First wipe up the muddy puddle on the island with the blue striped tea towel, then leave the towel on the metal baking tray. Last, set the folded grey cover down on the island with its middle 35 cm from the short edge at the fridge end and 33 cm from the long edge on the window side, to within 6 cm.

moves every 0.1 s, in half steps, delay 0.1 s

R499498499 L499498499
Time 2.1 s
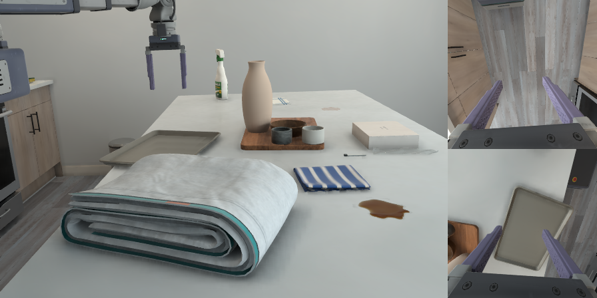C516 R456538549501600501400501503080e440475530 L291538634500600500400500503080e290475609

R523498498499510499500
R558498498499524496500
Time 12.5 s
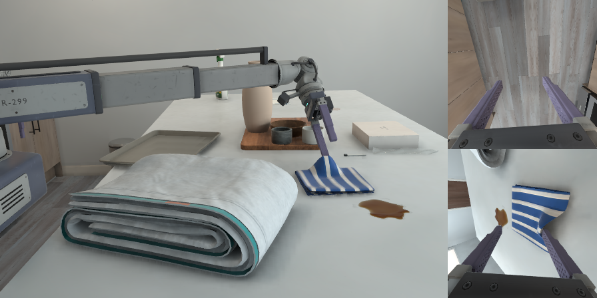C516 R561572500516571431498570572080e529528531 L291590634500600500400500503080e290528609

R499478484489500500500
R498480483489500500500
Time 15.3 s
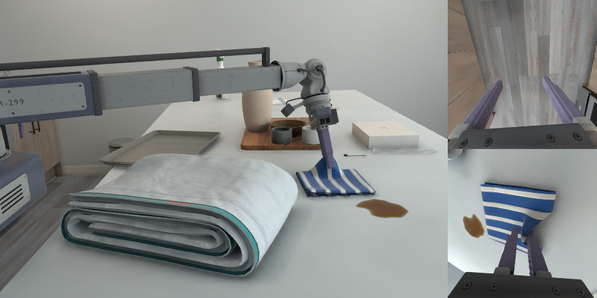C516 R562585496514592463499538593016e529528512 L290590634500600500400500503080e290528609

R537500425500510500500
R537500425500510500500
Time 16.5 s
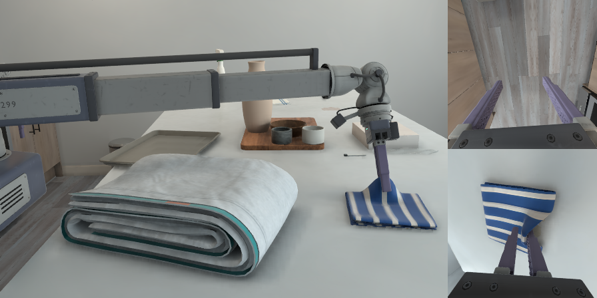C516 R582585456506592460518538591016e553528478 L291590634500600500400500503080e290528609

R529500493
R507500529500496500500
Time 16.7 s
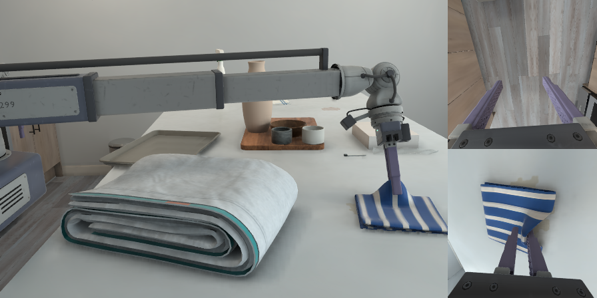C516 R586585453506592460520538590016e557528474 L290590634500600500400500503080e290528609

R487500556500492500500
R475500573503490500500
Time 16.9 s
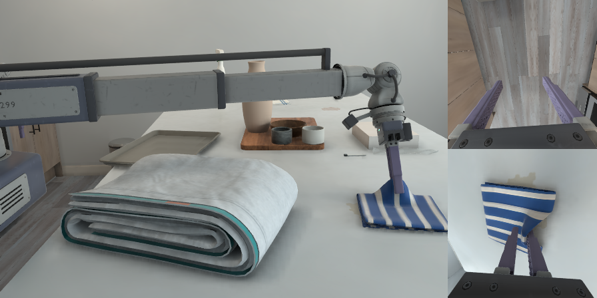C516 R586585455506591460518539590016e558528475 L291590634500600500400500503080e290528609

R472500575503490500500
R476500577503490500500
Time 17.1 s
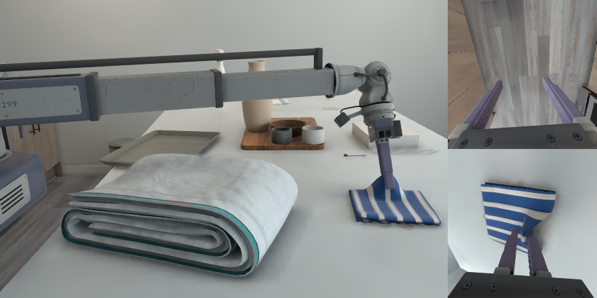C516 R584585462508591460515539591016e555528481 L291590634500600500400500503080e290528609

R479500580503488500500 L500498500
R483500581503488500500
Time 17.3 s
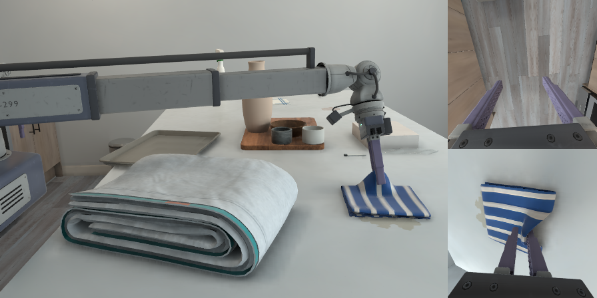C516 R581585470509591460512538592016e552528487 L291590634500600500400500503080e290528609

R484500580503490500500
R484500580503490500500
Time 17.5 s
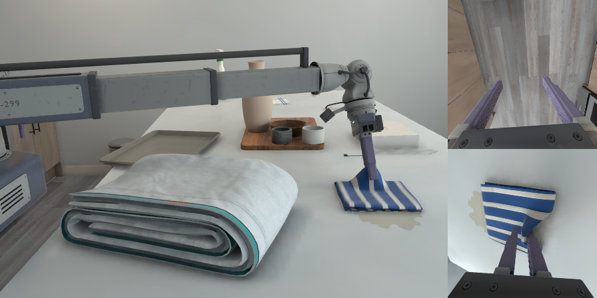C516 R580585477511591461508538592016e550528494 L291590634500600500400500503080e290528609

R484500580503490500500
R483500581503488500500
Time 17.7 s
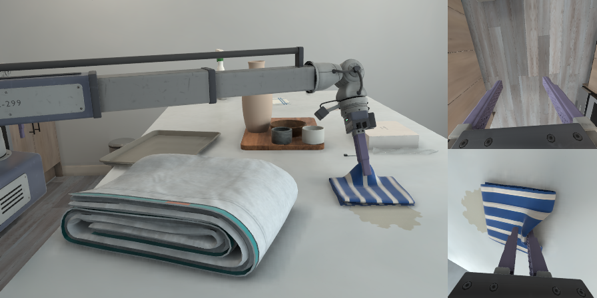C516 R579585483511591461506538592016e548528500 L291590634500600500400500503080e290528609

R483500576503490500500
R488500549
